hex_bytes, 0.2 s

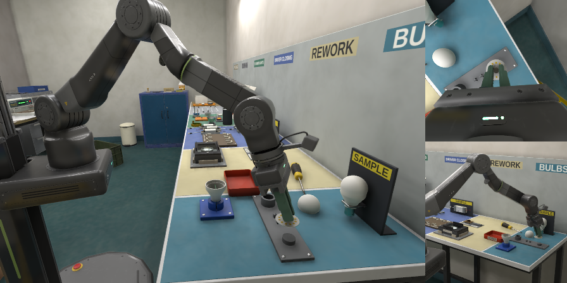R 157 293 420, 32 93 -14, -41 0 -91, 11. Camera 1169, -1 29 96, 100 2 0

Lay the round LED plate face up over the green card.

7A77B661D800800800EDA
